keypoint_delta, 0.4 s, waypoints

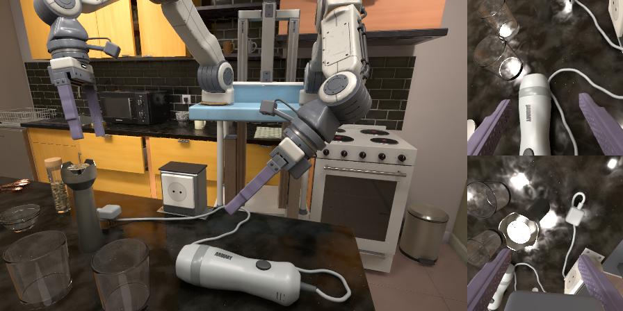R -294 109 517, 16 98 -15, -5 16 99, 80. L 11 210 412, -68 73 -3, 23 26 94, 80. Camera 344, 0 29 96, 100 0 0

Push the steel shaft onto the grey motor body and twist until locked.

R518523431480522537441490533 L456530463523515501513518502
